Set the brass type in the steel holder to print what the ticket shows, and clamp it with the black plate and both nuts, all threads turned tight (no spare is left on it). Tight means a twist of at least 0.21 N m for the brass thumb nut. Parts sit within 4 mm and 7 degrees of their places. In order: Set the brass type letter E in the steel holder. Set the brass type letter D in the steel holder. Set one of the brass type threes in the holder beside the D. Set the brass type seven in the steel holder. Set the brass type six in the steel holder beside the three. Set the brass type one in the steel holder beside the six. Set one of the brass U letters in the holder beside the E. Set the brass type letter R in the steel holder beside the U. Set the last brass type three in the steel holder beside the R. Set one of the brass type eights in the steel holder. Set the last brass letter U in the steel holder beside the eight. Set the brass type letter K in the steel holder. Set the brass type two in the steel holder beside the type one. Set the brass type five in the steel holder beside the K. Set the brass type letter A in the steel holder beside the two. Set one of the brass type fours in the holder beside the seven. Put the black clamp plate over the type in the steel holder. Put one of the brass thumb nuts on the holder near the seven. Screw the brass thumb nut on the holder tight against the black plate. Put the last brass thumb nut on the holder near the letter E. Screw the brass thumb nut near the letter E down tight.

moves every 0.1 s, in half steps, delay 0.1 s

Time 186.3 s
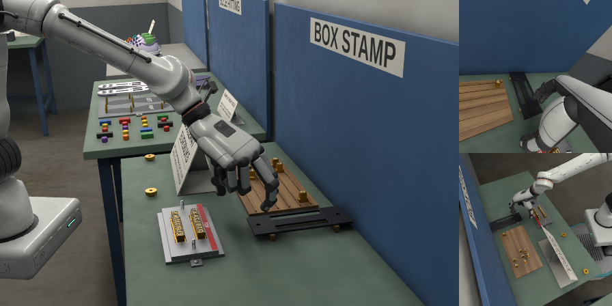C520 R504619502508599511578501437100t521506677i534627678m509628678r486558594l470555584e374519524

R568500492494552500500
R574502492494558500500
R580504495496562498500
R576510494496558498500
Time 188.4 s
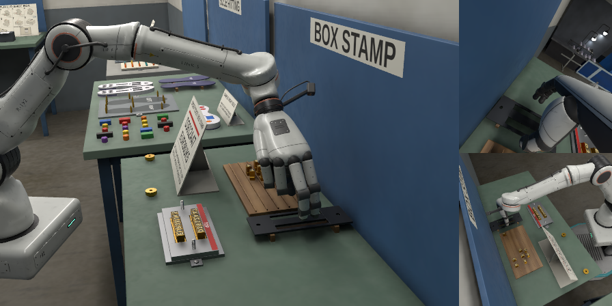C520 R531622498513599500518497402100t521506677i534627678m509627678r486557594l470555584e411539528

R498528502t501500500i500499500m501500500
R498530502t500505500i500497500m500497500r500500498l500501499
R498530500t500501500i500499500m500499500r500500499l500501500
R498526500t500503500i500498500m500497500
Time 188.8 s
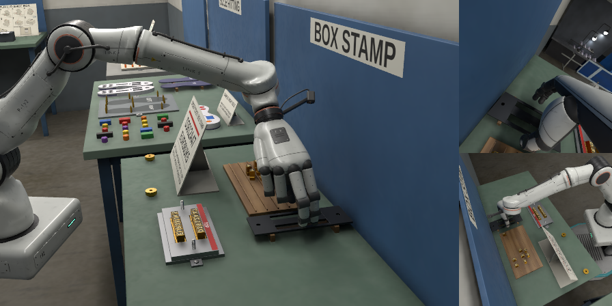C520 R531628499513599500518497402092t521510677i534623678m509624678r486557593l470556584e412540528

R498518498t500499500i500501500m501500500r500500501l500500501
R498512500t500501500i500497500m500497500
Rt500507500i500492500m500492500
R498500500t500510500i500488500m500488500
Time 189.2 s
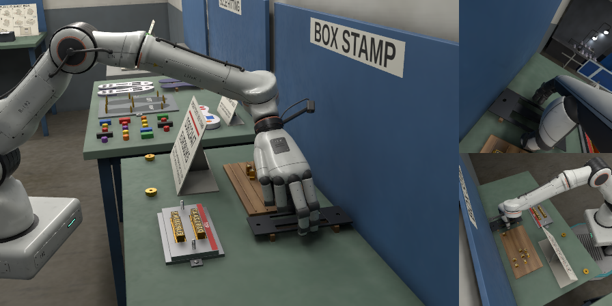C520 R531633499513599500519497402089t521511677i534621678m509621678r486557594l470556585e413541528

Rt500510500i500495500m500495500
Rt500498500i500501500m500500499
Rt500505500i500498500m500497499r500500499l501500499
Rt500511499i499493500m500493499r500500496l501500496
Rt501518498i499490499m500490498
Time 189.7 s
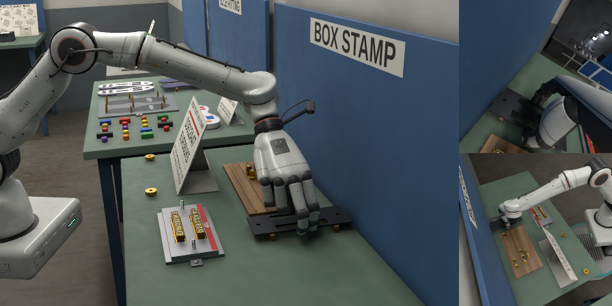C520 R531633499513599500519497402077t521517677i534615678m509615678r486557593l470556584e413541528

Rr500500496l501501496
Rt501518498i500490499m499489498r500500496l501501496
Rr500500496
Rr500501496l500501497
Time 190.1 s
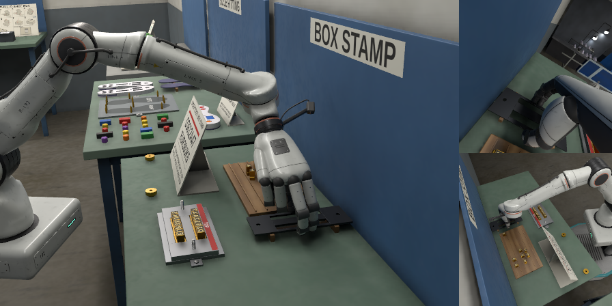C520 R531633499513599500519497402075t521518677i534614678m509614678r486557588l470557579e413541528

Ri499490499r499501496l500501497
R494488498
R488478498500498500500r499501496l500501497
R478462495500494500500
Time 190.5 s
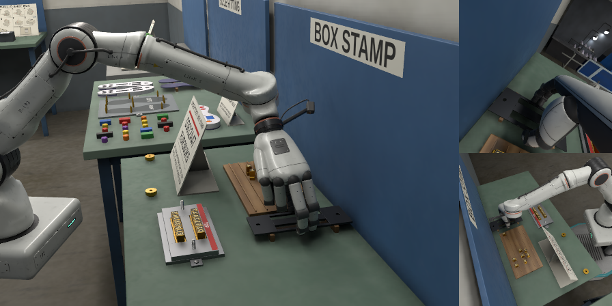C520 R531632499512599500519497402075t522518677i534614678m509614678r486558584l470558575e412541528

R466452493500490500500
R448456492500474502500r500502498l500501498
R436472494498456504500
R422484494498442504500
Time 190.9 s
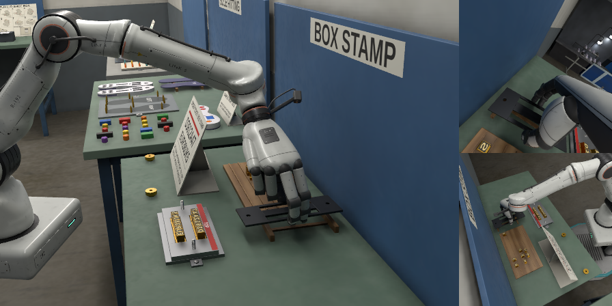C520 R524625498512599501529497404075t522518677i534613678m509614678r486559581l469559573e403532527

R416490493500436502500
R422490494502440502500
R430492494502446502500
R440494496502454502500
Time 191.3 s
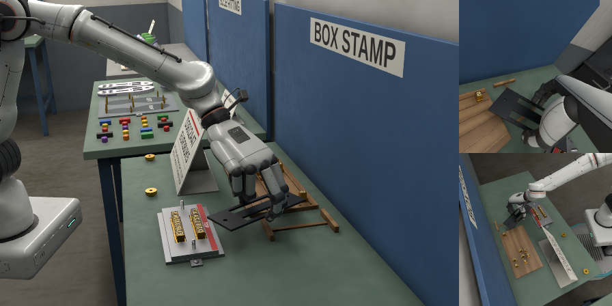C520 R505623497508600505572497430075t522518677i534613678m509614678r486560580l469560572e376519524

R450494496502462500500
R458492497502468500500
R462492495502472500500
R462494495502472502500
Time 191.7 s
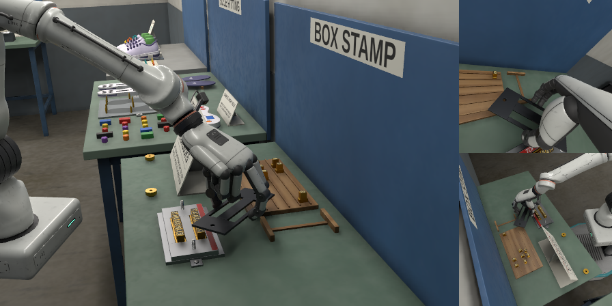C520 R495623497506600507588498453075t522518677i534613678m509614678r486560580l469560572e366517523

R464494497502472502500
R464492497502472500500
R462494497502470500500
R464494497502472500500
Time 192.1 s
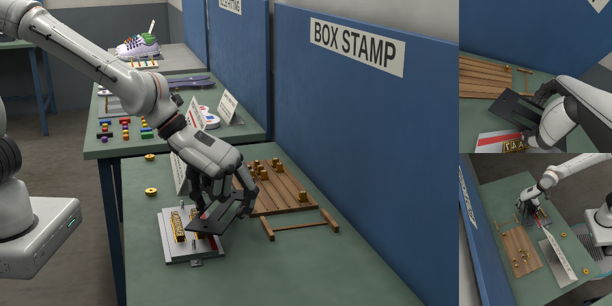C520 R487623496504600508596498473075t522518677i534613678m509614678r486560580l469560572e361516523

R464496497504472500500
R458498497504466500500
R452502496504462500500
R450504496504462500500
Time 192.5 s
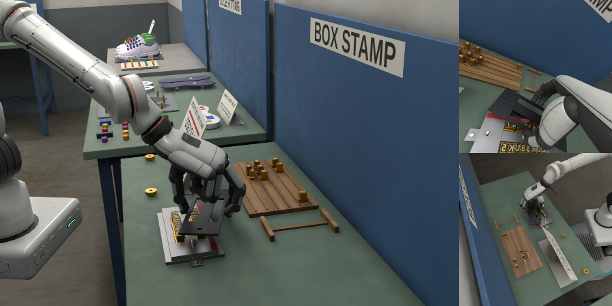C520 R478623496502599510600498497075t522518677i534613678m509614678r486560580l469560572e358516523

R458504497504466500500t500519498m500491499r500501499
R468504497504474500500
R480504499502484500500
R490500500
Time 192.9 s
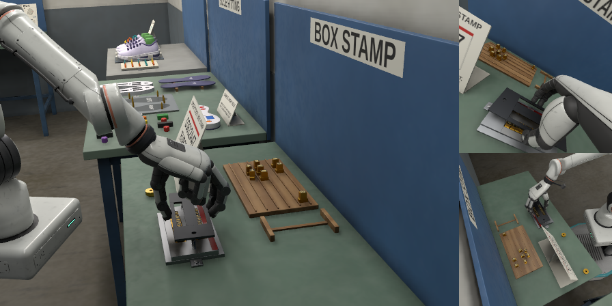C520 R470624495501599512598496519075t521518677i534613678m509614678r486561579l469560572e359516522

hold
R498496500502500502500
hold
hold
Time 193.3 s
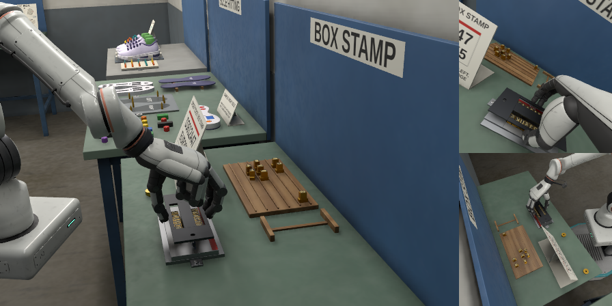C520 R470625495501599513598497521075t521518677i534613678m509614678r486561579l469560572e359516522

hold
hold
hold
R498498500
hold
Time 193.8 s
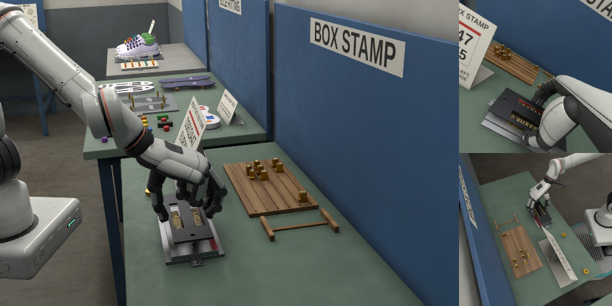C520 R470625495500599513598497520075t521518677i534613678m509614678r486561579l469560572e359516522

hold
hold
R498498502498500496500
R496502502498502492500
R496502502
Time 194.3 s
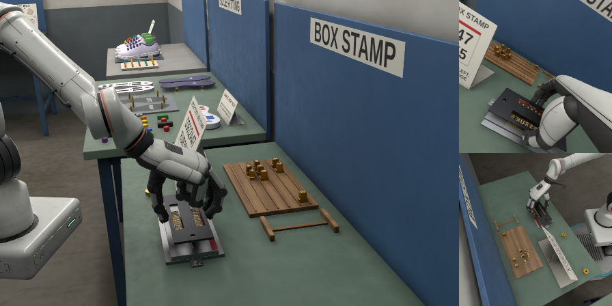C520 R470625495502599512598495520075t521518677i534613678m509614678r486561579l469560572e358516522

R498500500
R498500500
R500502502t502514498i500494500m500492499
R500506502t501496500i501506501m500505501r500497511l501497509
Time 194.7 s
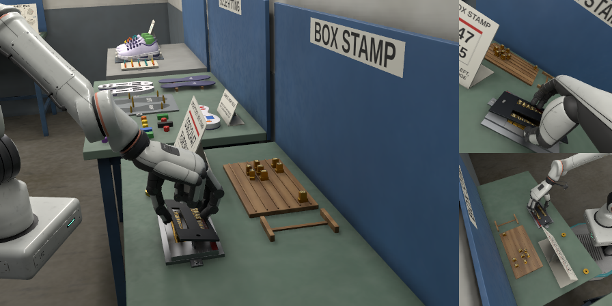C520 R469626495504599512598494520057t521526676i533604677m509605677r486561579l469560572e358516523

Rt501495501
Rt501495501
Rm500506501
R500500500t500501500m501506501r500500503l500500502
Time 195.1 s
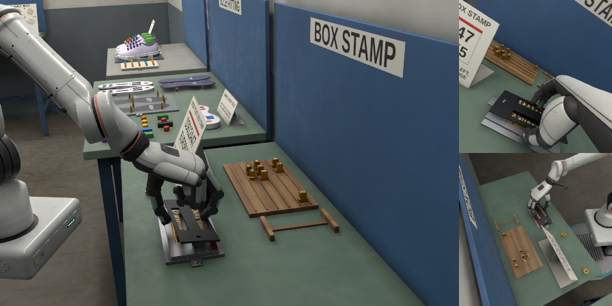C520 R469626495504599512598493519065t521521677i534610678m508606677r486558590l469557581e358516523

Rm501507502l500500502
Rm501507502r500500503l500500502
Rm500507502l501500502
hold
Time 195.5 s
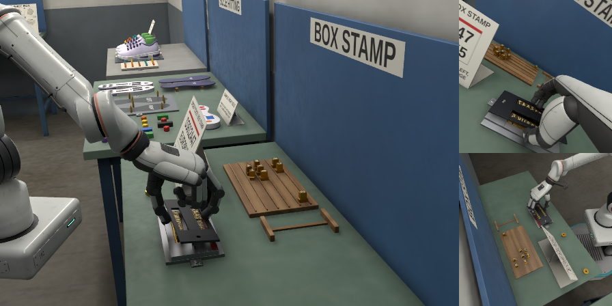C520 R469626495504599512598493519065t521522677i534610678m509608677r486558593l469556583e358516523

Rm500508502l501499501
Rt500494500i500506500m500514501l500499501
Rt500488500i500512500m500517500
R498500500t500486500i500513500m500513499
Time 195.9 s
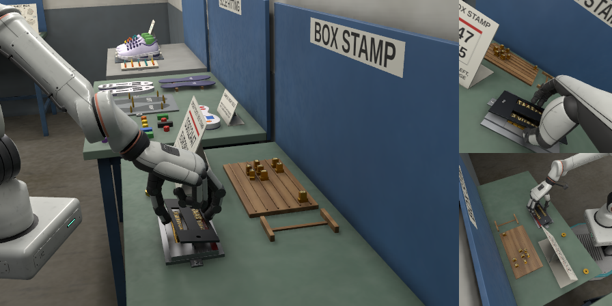C520 R469626495504599512598493520071t521521677i534611678m509616679r486558593l470556584e358516523

Rt500491500m500504499
Rm500497500
Rm500496500
hold
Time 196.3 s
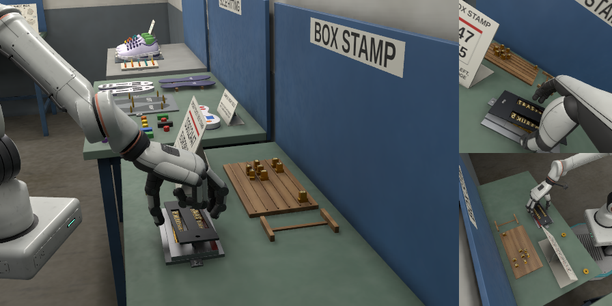C520 R469626495504599512598494520095t521508677i534624678m509626678r486558593l470555585e358516523

hold
Rt500501500
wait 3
R500500502498500500500
R502502502496498504500
R504504504490494510500
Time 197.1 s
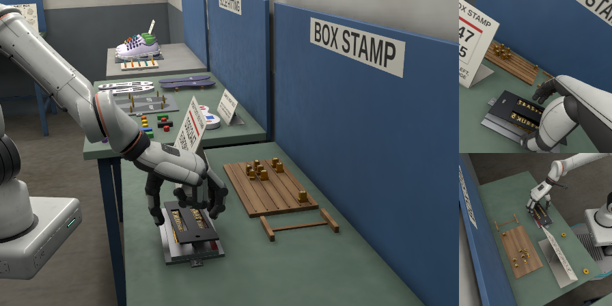C520 R469627496503599511598495520094t521509677i534624678m509625678r486558593l470555585e358516522

R508504504484492513500
R510504506482492515500
R510506506481492517500
R510504504486492516500
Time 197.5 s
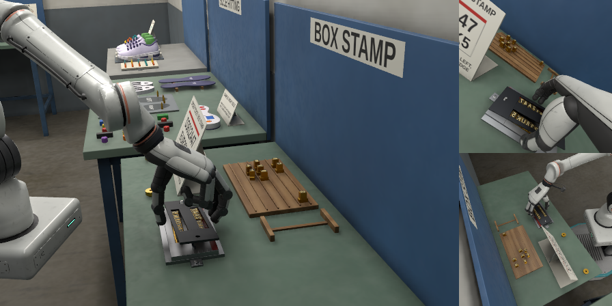C520 R471628496490600498596510526094t521509677i534624678m509625678r486558593l470555585e362516522

R506502502490494510500
R502500502
hold
R498498500
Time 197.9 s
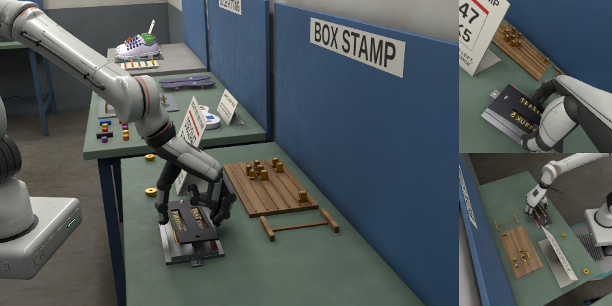C520 R471629496486599493595515528094t521509677i534624678m509625678r486558593l470555585e364517522

Rt500499500i500499500m500499500
Rt500505500i500493500m500493500
Rt500510500i500488500m500488500
Rt500510500i500488500m500488500
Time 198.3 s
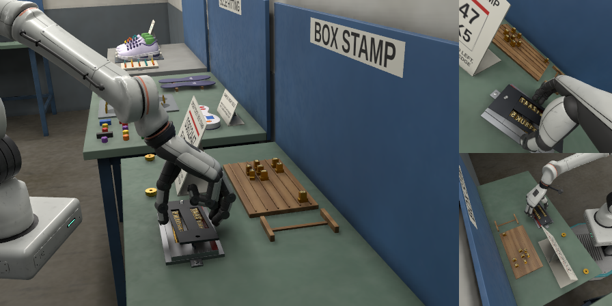C520 R471628496486599493595515528088t521511677i534620678m509621678r486558593l470555585e364517522

Rt500510500i500495500m500495500
Rt500499500i500499500
Rt500506500i499497500m500497499r500500498l501500498
Rt501513498i499493499m500493498r500500496l501501496
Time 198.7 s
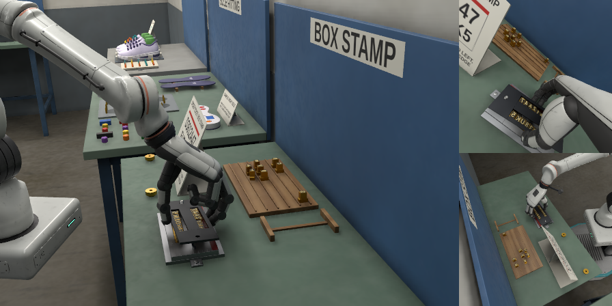C520 R471628496486599493595515528077t521515677i534614678m509614678r486558593l470555584e364517522

Rt501517498i499491499m500492498r500500496
Rr500500496l501501496
Rt501519498i499489499m499490498r500500496l501501497
Rr500500496l501501497
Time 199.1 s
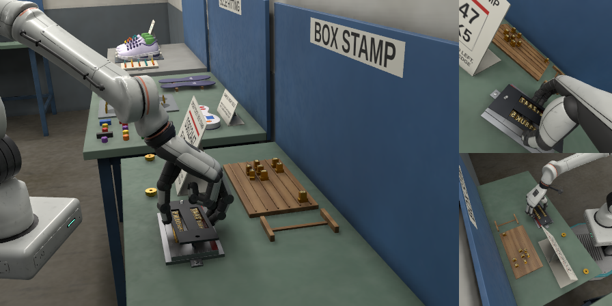C520 R471629496486599493595515528075t521517676i534613678m509613678r486557588l470557579e364517522

Rr500501496l500501497
Rr499501496l500500497
Rr499501496l500501497
hold
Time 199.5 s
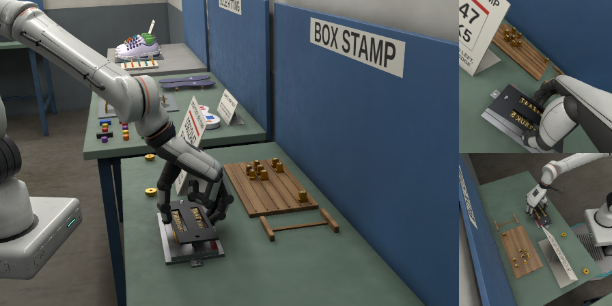C520 R471629496486599493595515528074t521517676i533613678m509612678r486558584l470558576e364517522

Rr500501497l500501497
hold
Rr500502498l500501498
hold
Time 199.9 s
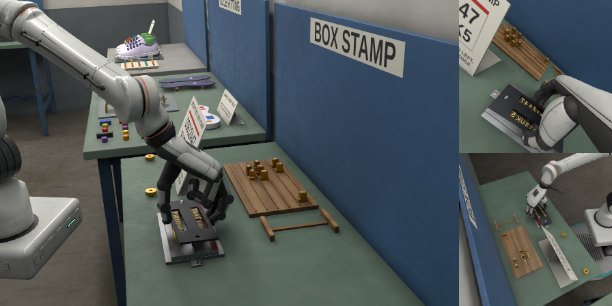C520 R471629496486599493595515528074t521517676i533613678m509612678r486560580l469559572e364517522

hold
R492498498500506490500
R488498498501512482500
R490498498
R494502500502502496500
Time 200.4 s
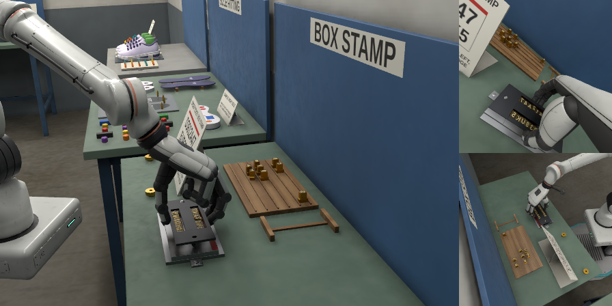C520 R471628496493600494597508523062t522526676i533610678m508610677r486560580l469560572e359516523

Rt501512499i500489499m500489499r499501499
Rt499491502i501502501m501501501r500497510l501497509
Rt499489502
Rt499489501i500502500m500502500
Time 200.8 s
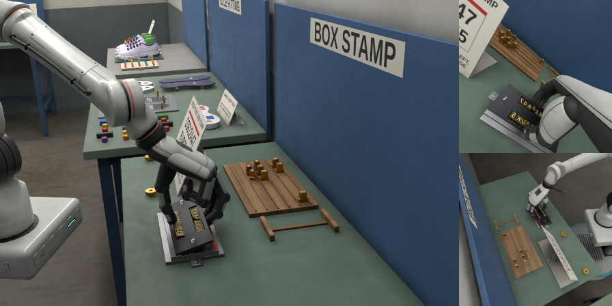C520 R471629496493600494597508523065t521524677i534611679m509611678r486557587l469557579e359516523

Rt500495500r500500503
Rt500501500r500500503l500500502
Rm500498500r500500503l500500502
Rt500503500r500500503l500500502
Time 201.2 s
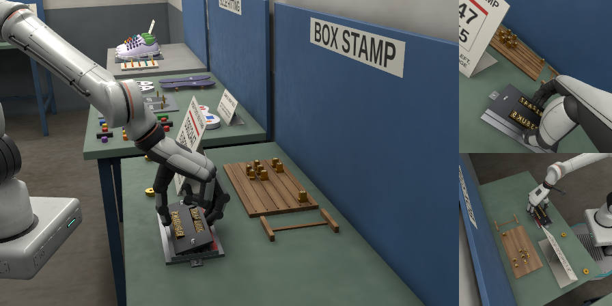C520 R470629496494600495597507523069t521521677i534612678m509612678r486557592l469556582e359516523

Ri500498500r500500502l501500502
Rm500498499l501499501
Rm500497499l501499501
Ri500497500
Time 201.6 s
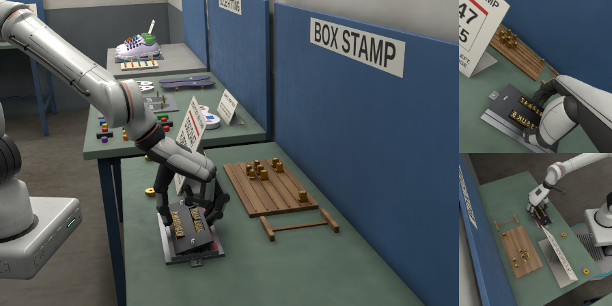C520 R470629496494600495597507523068t521522677i534611678m509611678r486557594l470556584e359516523

hold
Rm500497499
R498498500i499497499
Rm500497499
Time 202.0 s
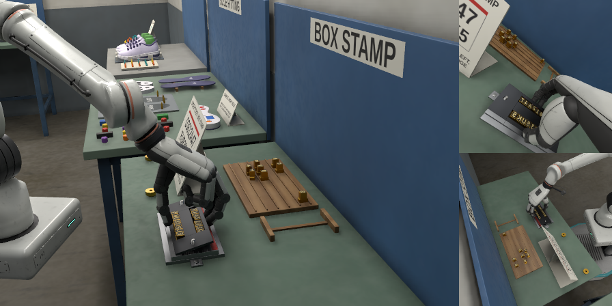C520 R470629496494600495597508523067t521523677i534610678m509611678r486557594l470555584e359516523

hold
Rm500497500
Rt500494500i500504500m500503500
Rt500488500i500512500m500511500
Rt500488500i500515500m500514500
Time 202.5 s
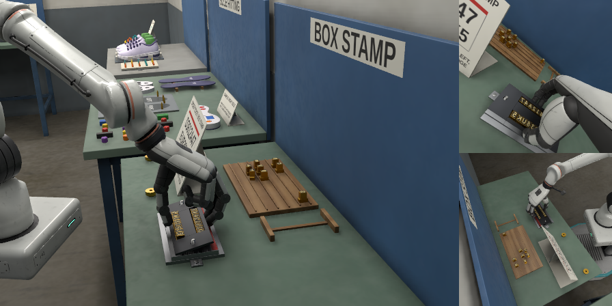C520 R470629496493600495597508523076t521517677i533615678m509615678r486557594l470555584e359516523

Ri500510500
Ri500502500m500503500
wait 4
R500498500
R500490500
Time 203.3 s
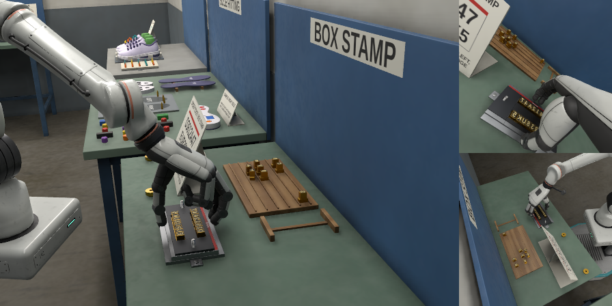C520 R470629496494600495597507523092t521510677i533623678m509624678r486557594l470555584e359516523

R498480502
R494468510500494500500
R485466524502486500500
R470474549504470500500
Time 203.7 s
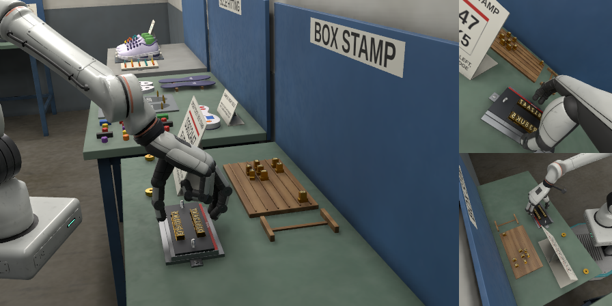C520 R469624498494600495596507526092t521510677i533623678m509624678r486557594l470555584e355516525

R456488577506456498500t500502500i500497500m500497500
R445498596508444498500t500507500i500491500m500492500
R441502604510438498500t500511500i500487500m500488500
R441504606510438498500t500510500i500488500m500488500
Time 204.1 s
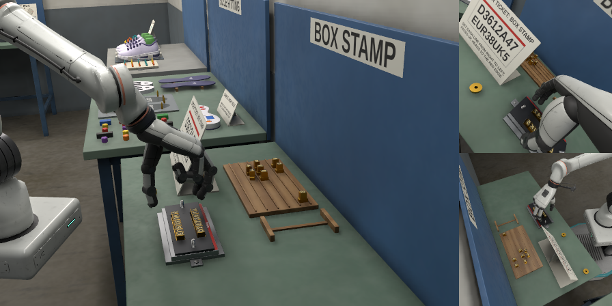C520 R460622515497600496582504558083t521514677i533617678m509618678r486557594l470555584e349516528

R441506606510436498500t500510500i500488500m500488500
R443510602510440498500t500509500i500488500m500488500
R445512594508444498500t500509500i500489500m500489500
R460510569506460498500t500510500i500496500m500495500
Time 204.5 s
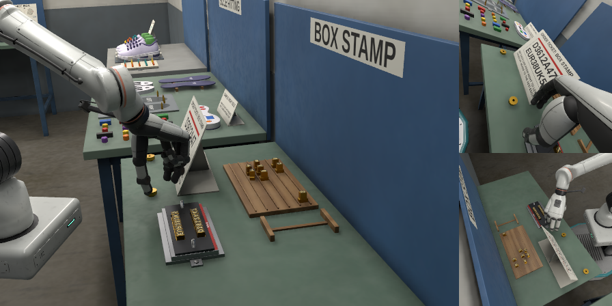C520 R448623537501600500547499588055t521526677i533601678m509603678r486557594l470555584e345516528

R475506545506474500500t500501500
R487502520506488502500t501506499i500496500m500496499r500500498l500500499
R496502506504496502500t500504500i500498500m500498500r499500500l500500501
Rt500507499m500498500r500500499l500500499
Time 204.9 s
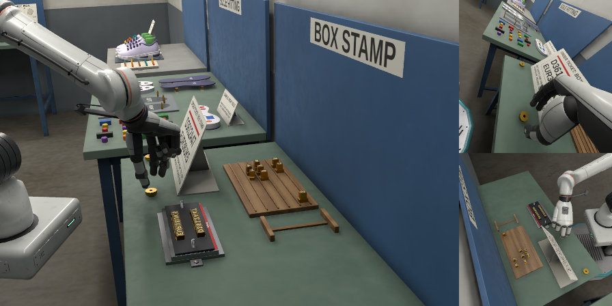C520 R443624546502600502531497595043t521533677i533597678m509597678r486557593l470555584e346516528

Rt500501500r500500501l500500501
hold
hold
hold
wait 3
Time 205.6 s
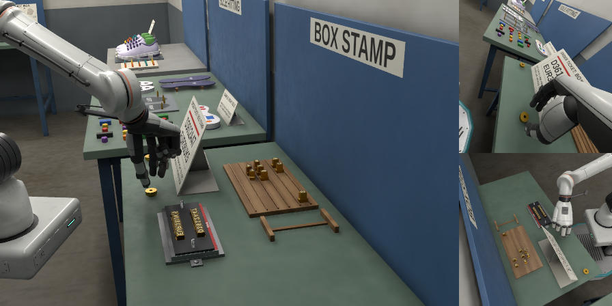C520 R443625546501600503532497595040t522536676i533597678m509597678r486557594l470555585e346516528

R498508502t500501500
R494518506t500505499i500498499m500498499r500500498l501500498
R490526508t500501500i501500500m500499500r499500500l501500500
R490532508t500504500i500498500m500498500r500500499l500500499
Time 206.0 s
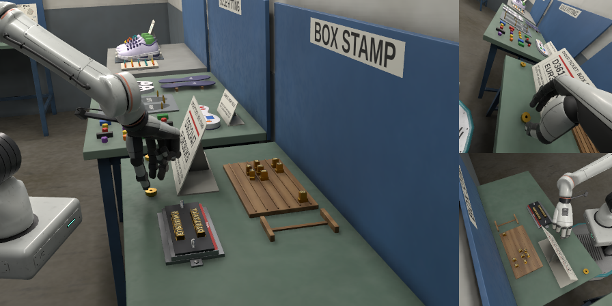C520 R442628547501600503532497595036t522539676i534596677m509596677r486557593l470555584e347516528

R494532504t500506499i500497500m500497500r500501496l500501497
R498526500t500499500i500499500m500500501r500500501l500500501
R500518500m500501500r500500502
R498512500l500500502
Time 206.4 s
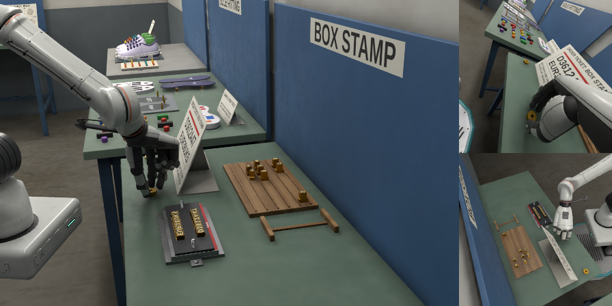C520 R441634548501600503532497595034t521539676i534594678m509595678r486557593l470555584e350516527

R498506500
hold
Rl501500500
Rt500501500i500498500m500498500
Rt500503500i500496500m500496500
Rm500496500
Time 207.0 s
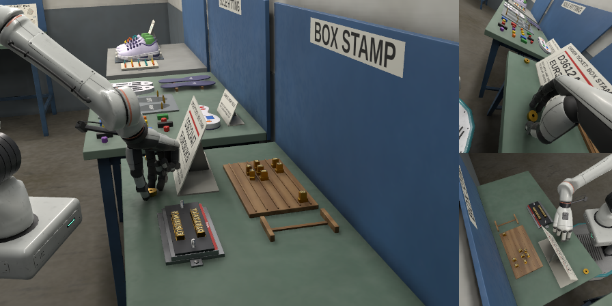C520 R441635548501600503532497595035t521538676i534594678m509594678r486557594l470556584e350516527

Ri500496500m500496500
Rt500503500i500496500m500496500
Rt500503500i500496500m500496500
Rt500504500i500496500m500496500
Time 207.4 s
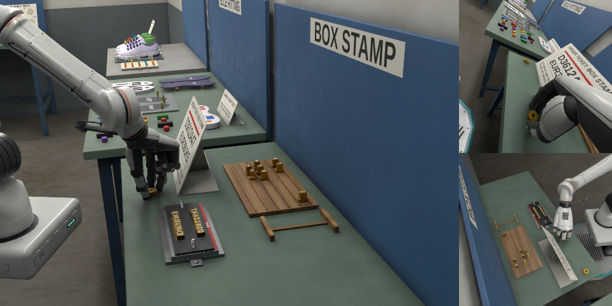C520 R441635548501600503532497595028t521540676i534589678m509589678r486557594l470556584e350516527

Rt500504500i500496500m500496500
Rt500504500i500496500m500496500
Rt499500500i500495500m500499500
Rt500503500i499500500
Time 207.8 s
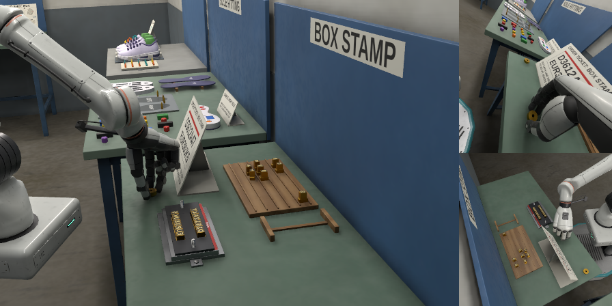C520 R441634548501600503532497595022t522541677i534585678m509585678r486557594l470556584e350516527

Rt500507498i499499499m500498499r500500498l500500499
Rt501511497i499498498m500496498r500500496l500500496
Rt501511497i499496498r500500496l501500496
Ri499495499m500495498r500500496l501501496
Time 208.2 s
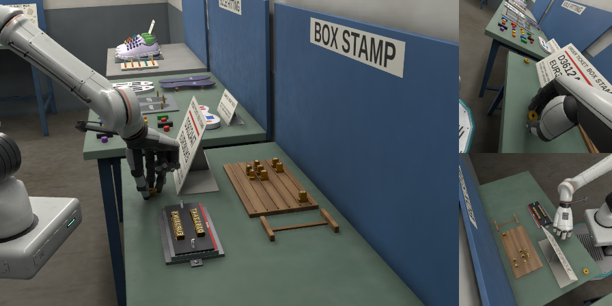C520 R441635548501600503532497595021t522543676i534585678m509585678r486557592l470556583e350516527

R498492500r500500496l501501496
R498482500r500501496
R500464498r500501496l500501497
R502452496500498500500r500501496l500501497
